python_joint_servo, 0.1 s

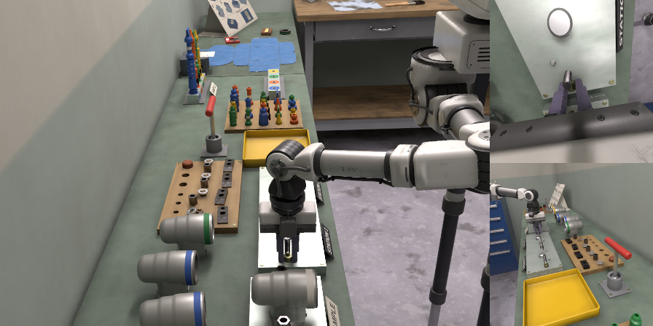R joints -94 97 98 123 88 79 61, 580 220 40, 1 0 -100, -100 0 -1, 16. Torso joints 624. Base. Camera 600 1145 746, 6 -88 -46, -100 -4 -5
arm.servo_j([-1.637, 1.700, 1.702, 2.150, 1.537, 1.385, 1.073])
arm.gripper.move(0.016)
torso.move(0.624)
base.move(0.000, 0.000, 0.000)

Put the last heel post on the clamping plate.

arm.servo_j([-1.637, 1.699, 1.704, 2.150, 1.540, 1.384, 1.073])
arm.gripper.move(0.030)
